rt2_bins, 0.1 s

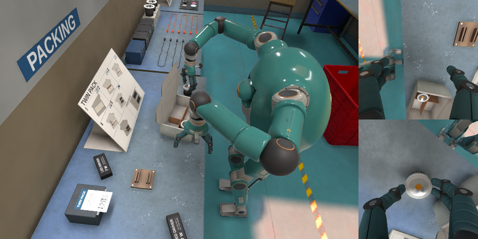R 432 -214 64, -1 1 -100, -58 82 2, 50, tips 0 -34 145, 12 33 146, -12 33 147. L 382 312 159, 1 0 -100, 100 0 1, 119, tips 0 69 145, 12 -67 147, -12 -67 147. Base. Camera 418 916 901, 3 -71 -70, -99 -10 5

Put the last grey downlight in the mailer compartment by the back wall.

0 121 134 141 129 127 132 183 128 128 128 128 128 128 128 128 128 128 128 128 128 128 128 15 128 128 128 128 128 128 128 128 128 128 128 128
